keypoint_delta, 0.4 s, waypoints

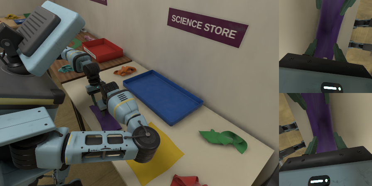R -163 640 636, -17 95 26, 84 0 55, 52. L -225 641 720, 17 95 -26, -84 0 -54, 52. Base. Camera 714, 1 62 79, 100 -2 0

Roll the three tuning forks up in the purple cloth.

R499507520500501501500501501 L521508497499500498499500498
